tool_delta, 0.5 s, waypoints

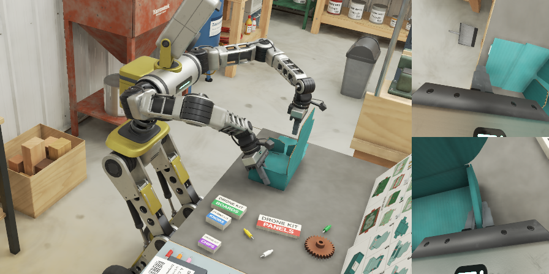R 307 999 1358, 53 81 -25, -43 0 -90, 9. L 456 985 1687, 0 100 1, -42 0 -91, 0. Base. Camera 1020, 5 53 85, 100 -9 0

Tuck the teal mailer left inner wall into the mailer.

R497501504500501499497 L505508523500500502500 B500500500
